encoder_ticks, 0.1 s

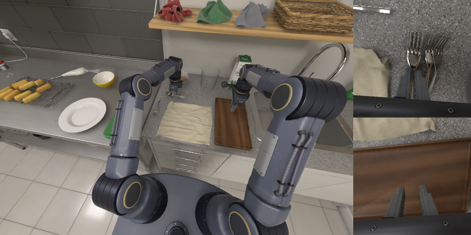R joints -19 44 -24 73 -4 66 92, 571 -200 84, 0 0 -100, 100 0 0, 25. L joints -3 66 11 41 -30 78 -74, 665 149 29, 0 0 -100, 100 1 0, 5. Torso joints 540. Base. Head 11 54. Camera 47 14 635, 58 12 -81, 20 -98 0
1830,2552,1770,2874,2005,2802,3100,25,2010,2796,2170,2517,1704,2937,1206,5,540,0,0,2048,2177,2659

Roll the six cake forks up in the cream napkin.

1830,2552,1770,2875,2005,2801,3100,25,2004,2776,2170,2551,1705,2929,1220,3,540,0,0,2048,2177,2659
